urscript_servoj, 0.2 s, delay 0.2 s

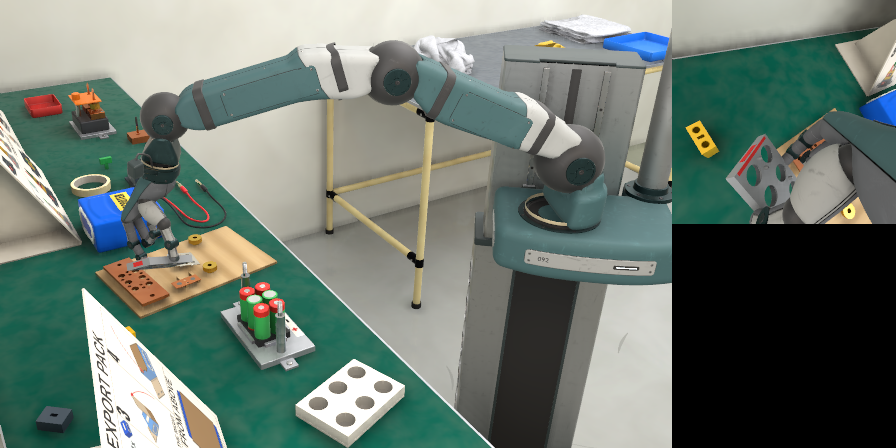R joints 75 57 49 62 39, 275 -655 146, 28 39 -88, -29 -84 -46, 37, tips 15 10 124, 15 79 126, 7 45 63. Torso joints 657. Base. Camera 1242 -188 776, -87 -15 -48, -18 98 1
servoj([1.3013, 0.9991, 0.8530, 1.0824, 0.6753])
rq_move(157)
set_thumb([0.015, 0.010, 0.124])
set_index([0.015, 0.079, 0.126])
set_middle([0.007, 0.045, 0.063])
set_torso([0.657])
set_base([0.000, 0.000, 0.0000])

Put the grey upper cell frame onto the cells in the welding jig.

servoj([1.3000, 0.9825, 0.8841, 1.1904, 0.9438])
rq_move(197)
set_thumb([0.015, 0.022, 0.123])
set_index([0.016, 0.068, 0.124])
set_base([0.000, 0.000, -0.0001])
